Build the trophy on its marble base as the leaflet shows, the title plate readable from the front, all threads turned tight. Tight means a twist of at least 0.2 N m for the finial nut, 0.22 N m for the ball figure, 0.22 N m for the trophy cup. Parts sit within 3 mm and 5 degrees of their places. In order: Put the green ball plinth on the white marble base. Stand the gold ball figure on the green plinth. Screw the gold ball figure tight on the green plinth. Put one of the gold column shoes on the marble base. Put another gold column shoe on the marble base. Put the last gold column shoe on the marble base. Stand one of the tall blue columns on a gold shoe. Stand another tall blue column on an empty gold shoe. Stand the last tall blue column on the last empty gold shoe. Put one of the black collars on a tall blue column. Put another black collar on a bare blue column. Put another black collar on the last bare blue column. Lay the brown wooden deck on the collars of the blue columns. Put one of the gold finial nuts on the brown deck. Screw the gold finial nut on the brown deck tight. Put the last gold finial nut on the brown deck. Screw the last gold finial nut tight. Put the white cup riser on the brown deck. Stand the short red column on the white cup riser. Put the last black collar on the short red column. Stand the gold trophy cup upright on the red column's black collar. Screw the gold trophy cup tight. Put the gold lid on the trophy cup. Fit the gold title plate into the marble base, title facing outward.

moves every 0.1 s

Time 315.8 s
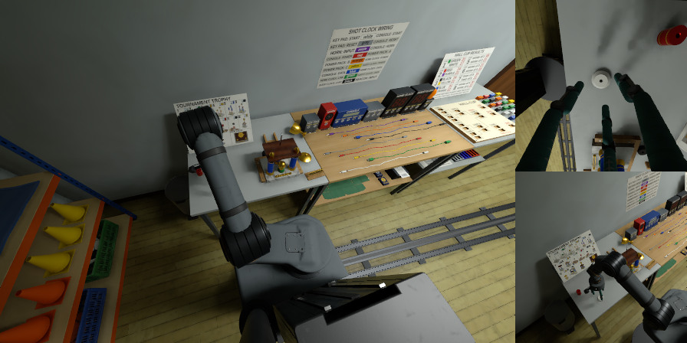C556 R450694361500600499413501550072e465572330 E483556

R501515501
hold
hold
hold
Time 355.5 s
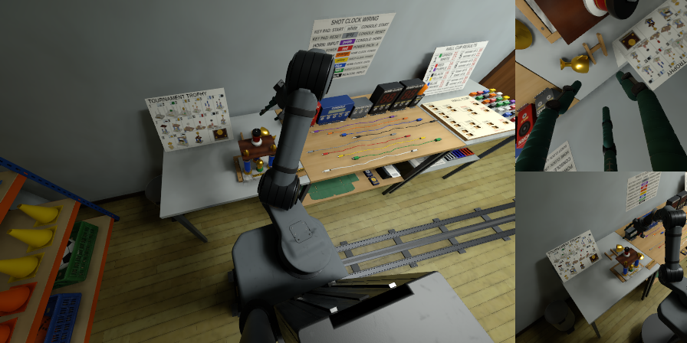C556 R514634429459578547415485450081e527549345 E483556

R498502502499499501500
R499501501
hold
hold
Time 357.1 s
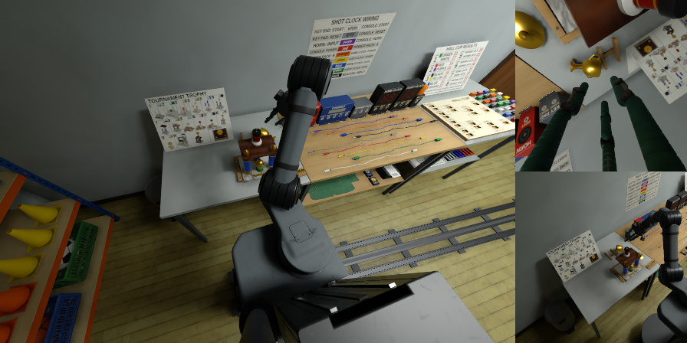C556 R519650431464583542416492446048e530555353 E483556

R518551506498496489500
R518551506498496489500
R516549507498496490500
R510539508499498493500
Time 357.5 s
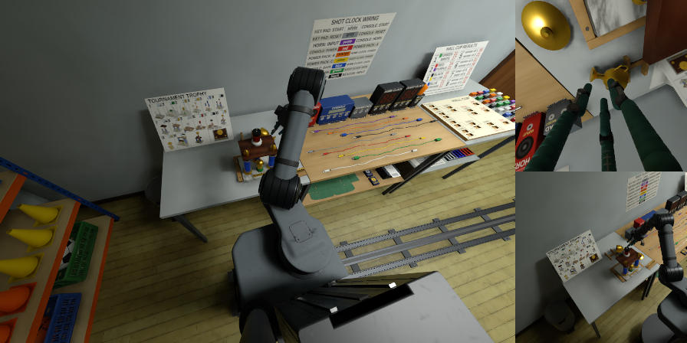C556 R526672433475589537420502440038e533567364 E483556

R504527507500499496500
R500513504
R499504501
hold
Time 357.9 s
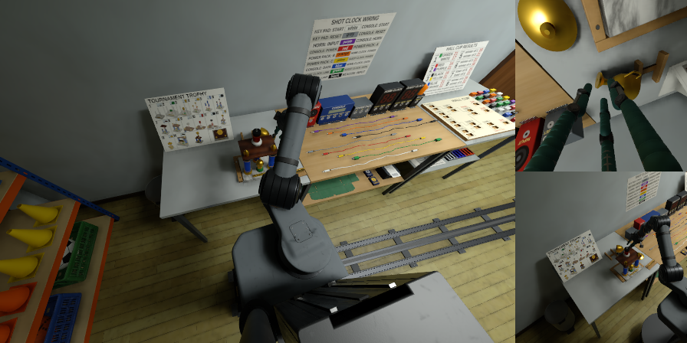C556 R527680435477590536421504439038e533572368 E483556

hold
hold
hold
hold
R498509504
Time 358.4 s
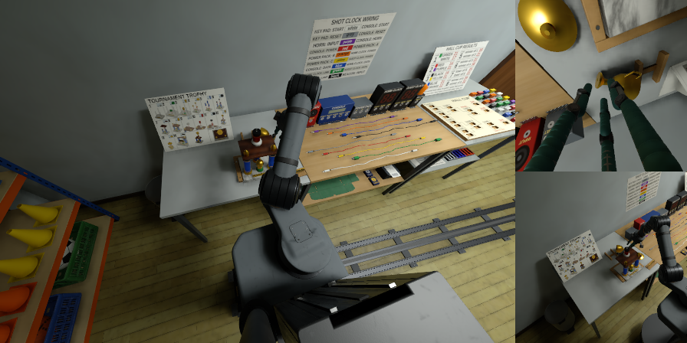C556 R527680436477590537421505439038e533572368 E483556

R495518507
R494523509
R494523509
R496518507
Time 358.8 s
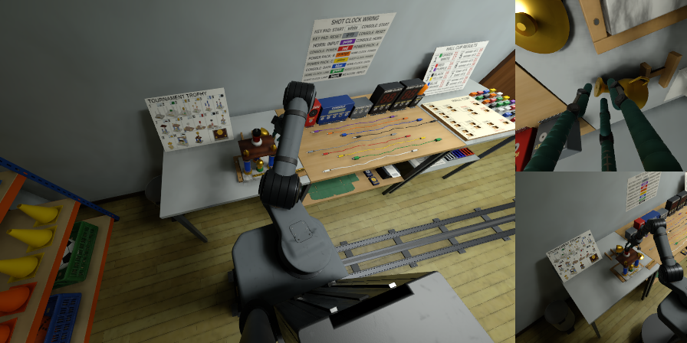C556 R525690439477590536421504439038e532579372 E483556

R497513505
R498508504
R498505502
R499502501
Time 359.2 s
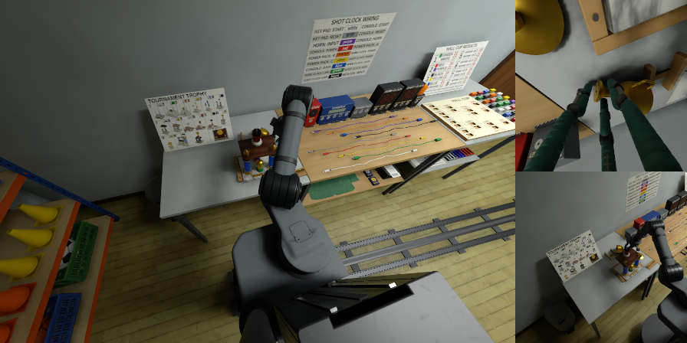C556 R524693440477590536421504439038e531583374 E483556

hold
hold
R501500501500500499478
hold
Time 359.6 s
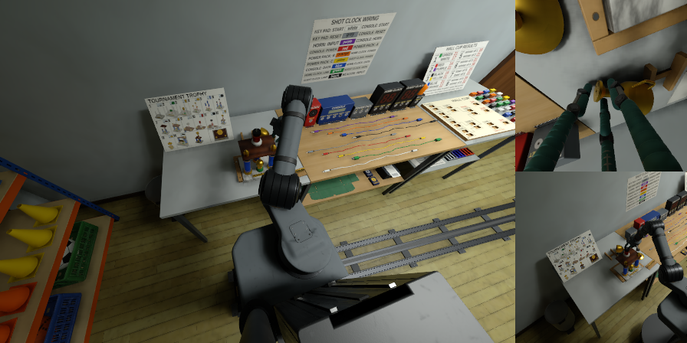C556 R524693441478590536421505439037e531584374 E483556

R500500500500500500500
hold
hold
hold
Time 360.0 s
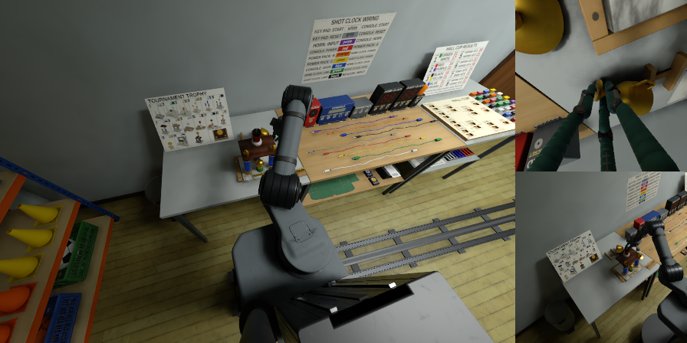C556 R524693441478590536421505439023e531583374 E483556

hold
hold
hold
R500500500500500500504
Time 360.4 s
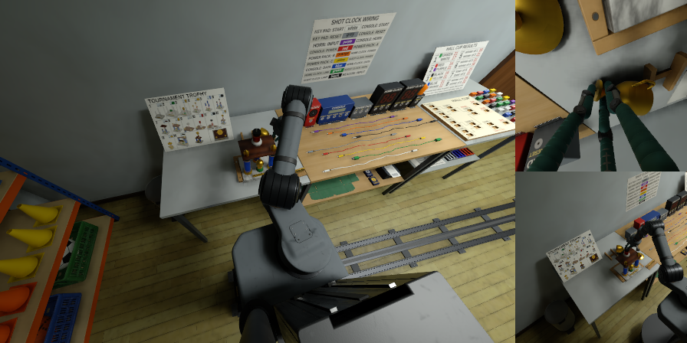C556 R524693441478590536421505439023e531583374 E483556

hold
hold
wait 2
R500488500
R500475500
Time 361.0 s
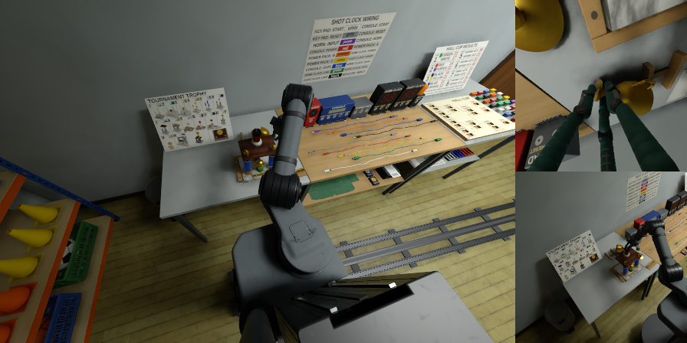C556 R524690441478590537421505440023e531582373 E483556

R500462500
R500455499
R500451500
R500451500
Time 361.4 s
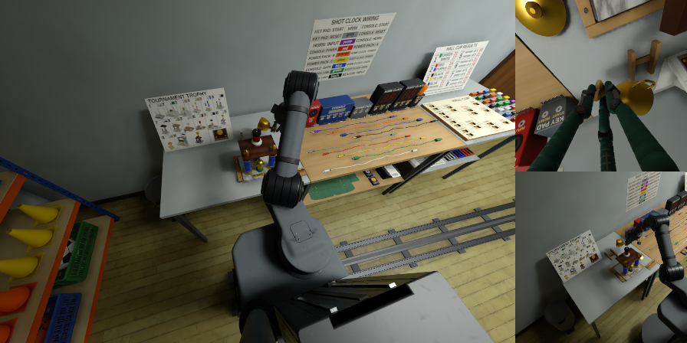C556 R524671441478590537421505440023e530570368 E483556

R500451500
R499453500
R500463500
R500475500
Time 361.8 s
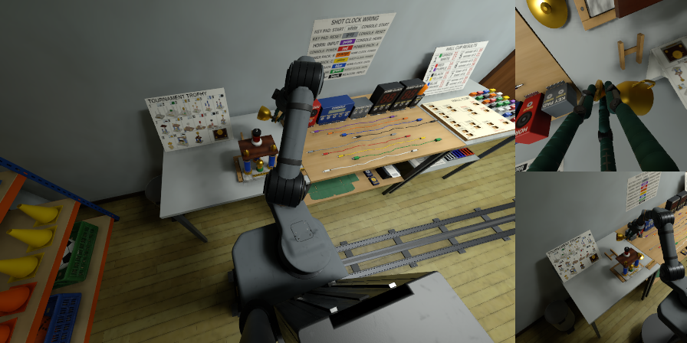C556 R524653440478591536421505440023e530561362 E483556

R499487501
hold
hold
hold
B500499500
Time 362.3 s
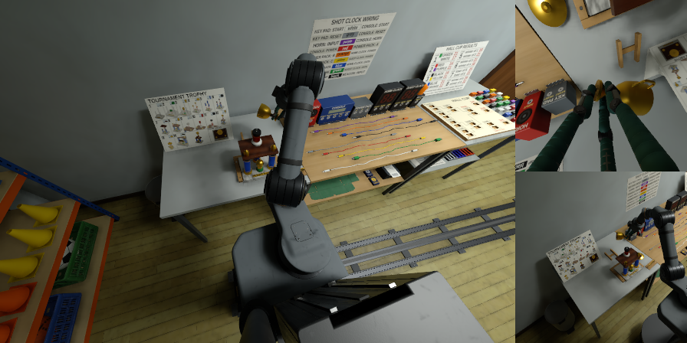C556 R524651441478590536421505439023e530560361 E483556

B499490500
B498477500
B497466499
B497466499
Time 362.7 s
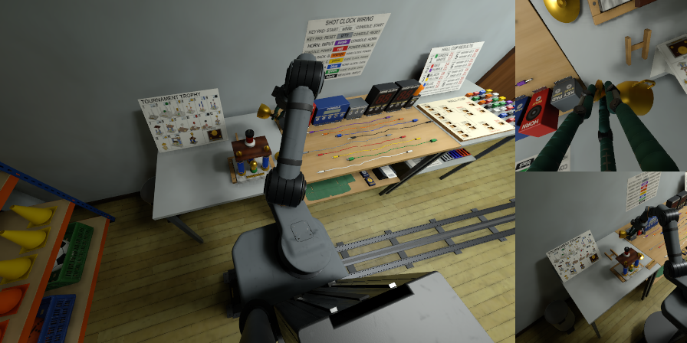C556 R524651440478591536421505440023e527560360 E483556

B499478500
hold
hold
hold
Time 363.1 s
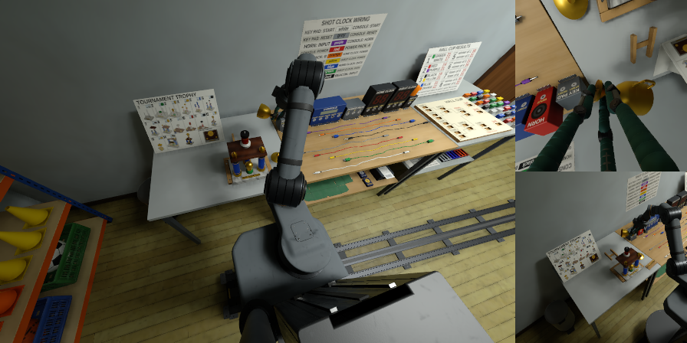C556 R524651441478591536421505439023e531560361 E483556

hold
hold
hold
hold
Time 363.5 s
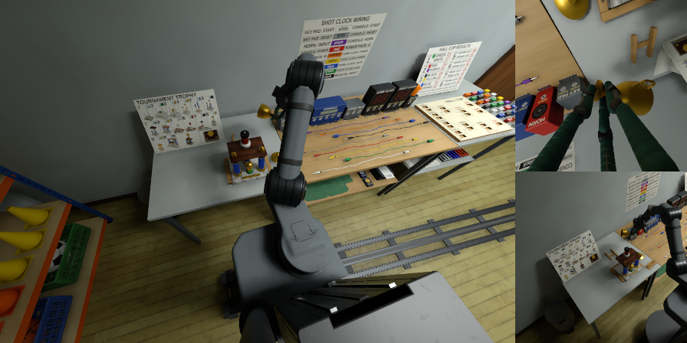C556 R524651440478590536421505439023e530560361 E483556

hold
hold
R502510500499494500500
R505522501498488499500
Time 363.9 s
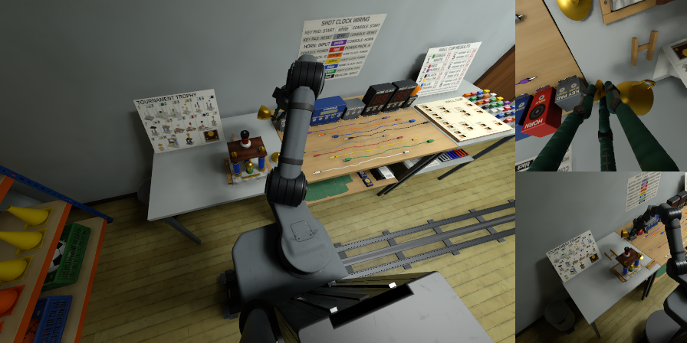C556 R525654441476591534425505435023e531561363 E483556

R508535503497481499500
R510544503497476499500
R511549503497473500500
R511549503498473501500
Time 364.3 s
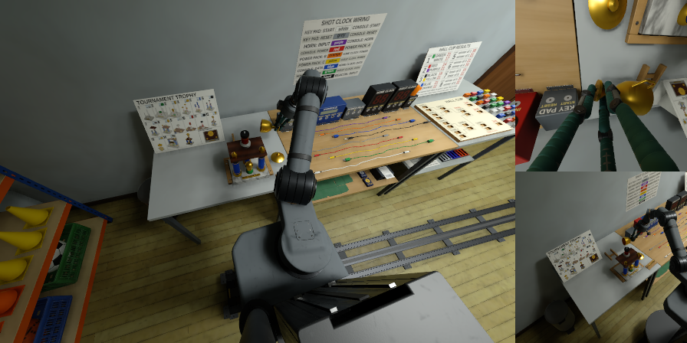C556 R529673441468593518453501412023e540576374 E483556

R511546503499475502500
R509542503500478503500
R506533501501485503500
R503525501501493501500
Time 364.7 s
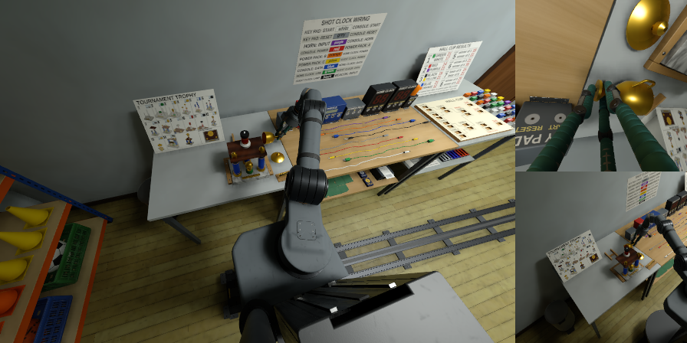C556 R532690442461592507480499402023e549601382 E483556

R501512501501498500500
R500504501
hold
hold
hold
